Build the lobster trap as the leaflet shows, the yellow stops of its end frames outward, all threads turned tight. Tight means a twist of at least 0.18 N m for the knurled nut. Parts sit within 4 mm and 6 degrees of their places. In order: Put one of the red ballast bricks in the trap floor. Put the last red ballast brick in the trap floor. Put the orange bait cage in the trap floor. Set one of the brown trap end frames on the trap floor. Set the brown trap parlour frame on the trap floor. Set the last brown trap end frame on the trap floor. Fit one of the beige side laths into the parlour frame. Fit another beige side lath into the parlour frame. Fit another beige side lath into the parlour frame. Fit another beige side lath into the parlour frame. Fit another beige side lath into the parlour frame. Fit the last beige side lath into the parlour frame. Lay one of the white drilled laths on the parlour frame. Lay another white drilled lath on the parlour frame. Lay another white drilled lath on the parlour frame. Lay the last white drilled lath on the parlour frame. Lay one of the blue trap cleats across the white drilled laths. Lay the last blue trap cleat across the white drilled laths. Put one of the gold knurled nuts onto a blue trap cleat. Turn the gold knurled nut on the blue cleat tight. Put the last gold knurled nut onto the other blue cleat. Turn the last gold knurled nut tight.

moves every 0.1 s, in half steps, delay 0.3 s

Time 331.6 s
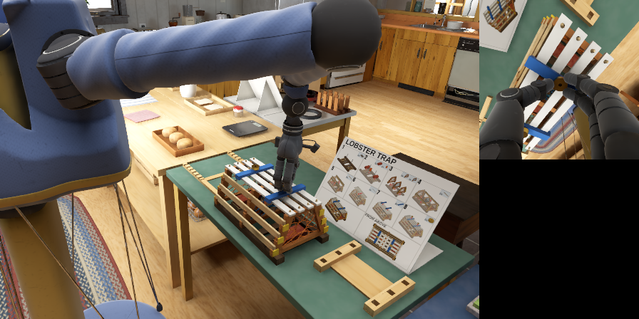C527 R540650498498600498448497414016t500479676i515518678m485518677e537520402

R498498498500600500500i500491496m500492497
R498500500500598500500e496526476
R498500500498598500500
R496498501498598500500i500490496
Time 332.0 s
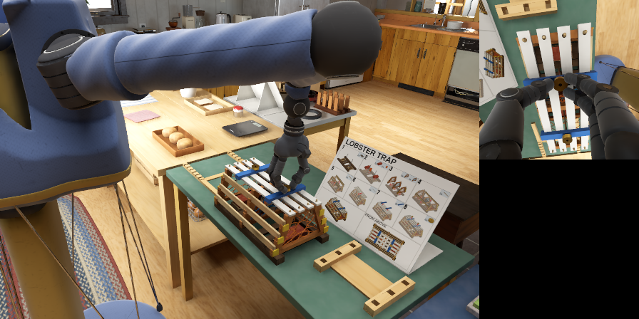C527 R541650498497600500405497470016t500479676i515518678m485518677e536523400

R496498501500598500500e493526475
R496498501500600500500t500512495i500489496m500491497
R496498501500598500500e494522479
R496500501498596500500
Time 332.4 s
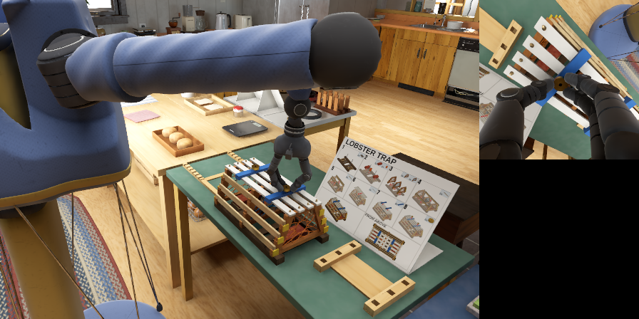C527 R541650497497600501409496541017t500479676i515518677m485518677e536527397

R494498503498596500500e498518486
R494498503500596500500t500513495
R496498503500594500500e495518485
R496498503500594500500
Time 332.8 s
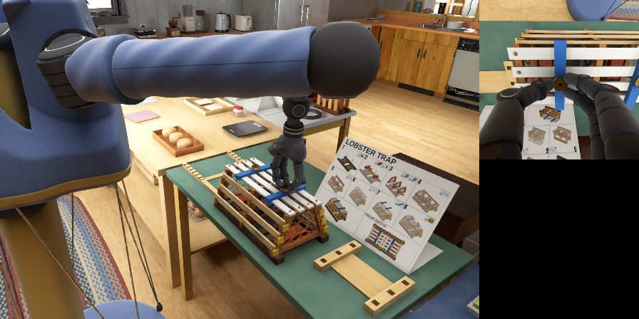C527 R540650497498600503458497591016t500480676i515518677m485518677e536529395

R496498503498594500500
R496498503498596500500e499516494
R497498505500594500500
R497498505500594500500
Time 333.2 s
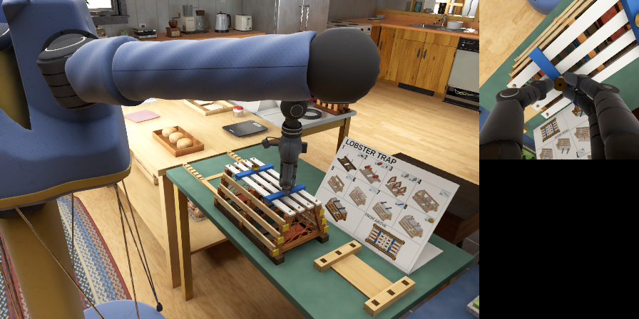C527 R540650497500600503526497596016t500479676i515518677m485518677e535531394

R496498503500578500500t500507497i500494498m500495498e499510494
R496498503500542498500t500501500i500499500m500499500
Rt500499500i500502500m500502500e497496492
R496500501500500500500t500498500i500503500m500503500
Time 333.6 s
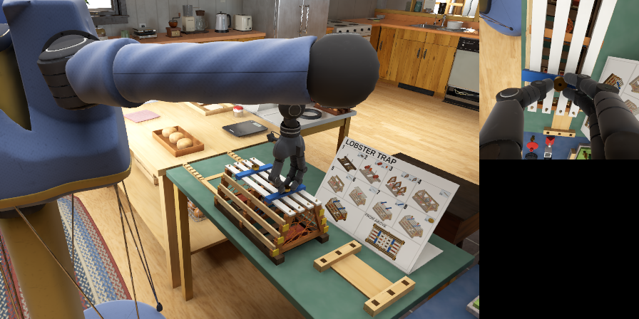C527 R540650497501600502577498564016t500479676i515518677m485518677e536533394

Rt500497500i500504500m500504500
hold
R496498503t500500499i500502500
Rt500499500i500503500m500503500
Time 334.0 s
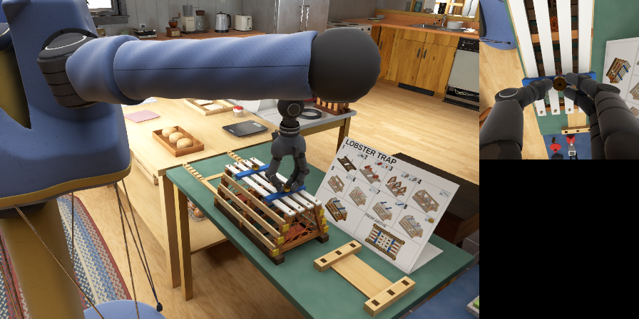C527 R540650497502600502591498541021t500476676i515520678m485519677e536531395

Re496504491
R496498503m500503501e495492495
Ri500501500e495492495
Rt500499500
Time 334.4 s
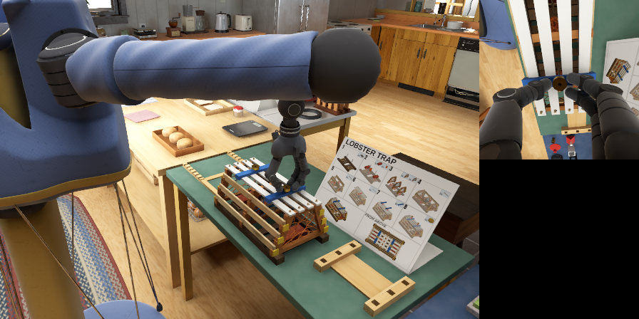C527 R540650497502600502591498542026t500474676i515524678m485523677e536531395

hold
hold
R498498500500462500500
R498498500500422500500
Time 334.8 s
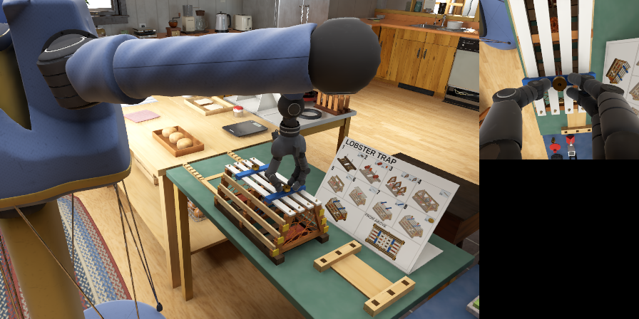C527 R540650498502600502591498542029t500473676i515525678m485525678e536528396

R498498500500406500500e493500485
R496498501500406500500
R496498503500406500500
R498500500500406500500e496502491
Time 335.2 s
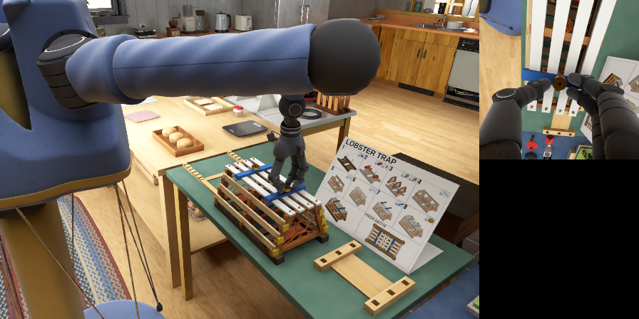C527 R540650497501600502570498571030t500473676i515525678m485525678e536528396

R500500500500406500500
R500498502502406500500
R499500504502406500500e497500494
R498500502500404500500
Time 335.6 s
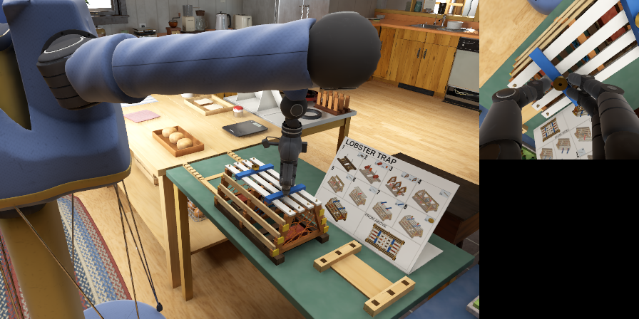C527 R540650497499600503509497600030t500473676i515525678m485525678e535525395

R498498502500402498500
R499498504500402500500e502502500
R499498504500402500500
R497498505502402500500e499492504
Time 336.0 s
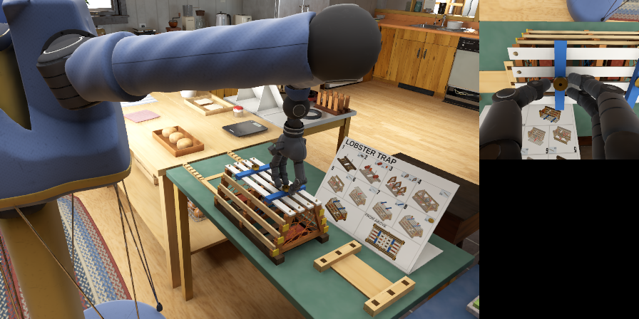C527 R540650497497600502442497582030t500473676i515525678m485525678e535523396

R494500503502402500500
R496498503500402500500
R496498503500402498500e503498506
R497500505502402500500e501492508
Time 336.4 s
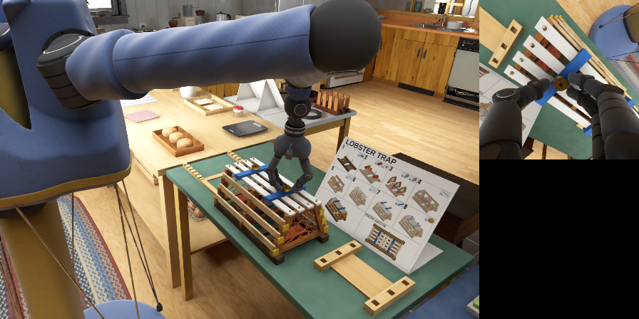C527 R541650497496600501405496532030t500473676i515525678m485525678e536520399

R497500505502402500500
R496500503500402500500
R494500503500402500500e501494506
R494498503502402500500
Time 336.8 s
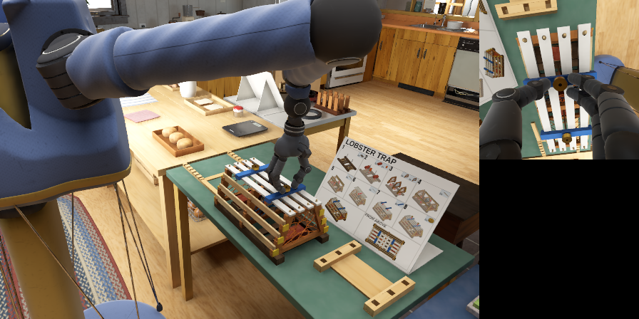C527 R541650498496600500412497453030t500473676i515525678m485525678e536517402

R494498503502402498500
R494498501500400498500e499492504
R494500503500400500500
R494498503500402500500
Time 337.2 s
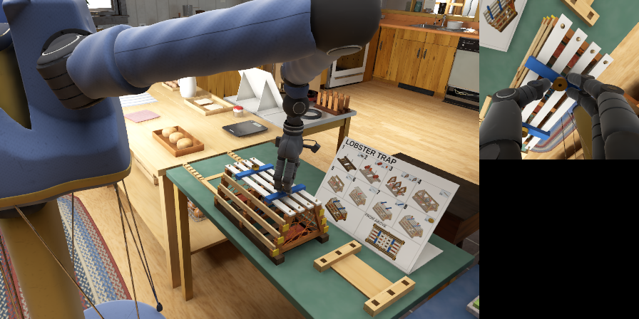C527 R540650498498600498465498406030t500473676i515525678m485525678e536513405

R496498501502402500500e496500491
R496498501502402500500
R494500501500402500500t500502500i500498500m500498500e497496492
R494500501500402500500t500510500i500490500m500489500
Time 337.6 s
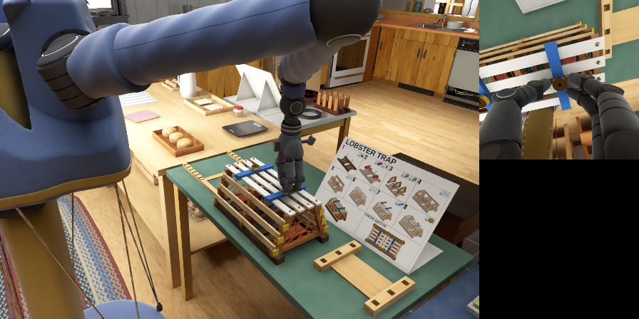C527 R540650498500600498536498407030t500473676i515525678m485525678e536510407

R496498501500402500500t500504499i500497499m500497499e496498491
R496500499500420500500t500512496i500492497m500491497
R498500500500458500500t500519491i500488494m500487494e501518482
R498500500500506500500t500522490i500485494m500485494e505546471
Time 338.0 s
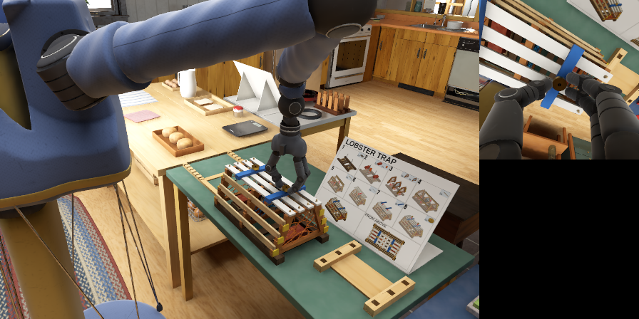C527 R540650498501600499589499454020t500477677i515520678m485520678e535507408

R498500502500556500500t500522490i500485495m500484494e507552472
R500500502500588500500t500521491
R500502502498600500500m500486495
R498508502498602500500t500510496i500490496m500490496e506532491
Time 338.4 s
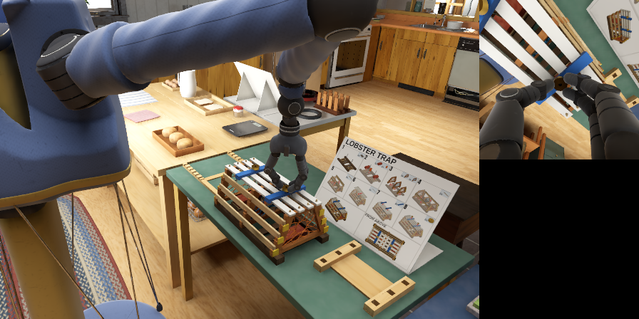C527 R539650498501600499596499472014t500480675i515517676m485517676e535508406

R498508502498602498500t500511496m500489496e505526493
R498508502498602498500e504528489
R500508502498604500500t500512495i500489496m500488495e504532487
R500508500498604500500e503532485
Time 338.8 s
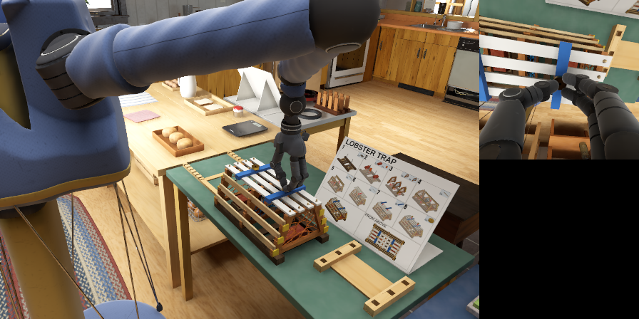C527 R540649498500600498555499416004t500488672i515515676m485515676e536512405

R500508500498602500500e503532483
R500508500498602498500e503532483
R500508500498602498500e501530486
R500508500498602500500
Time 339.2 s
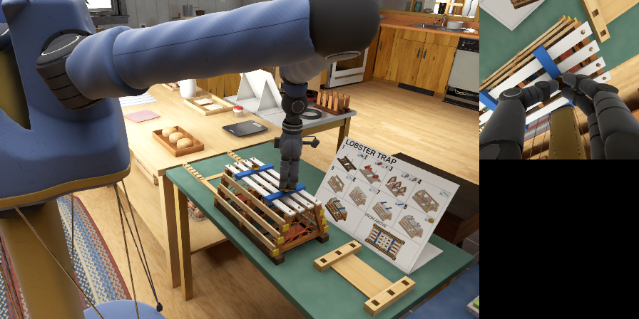C527 R540649498498600498484498401004t500488672i515515676m485515676e536515404

R500508500498602500500
R498508498498602500500e500534476
R498508498498602500500e498528478
R498508498498602500500e498528478
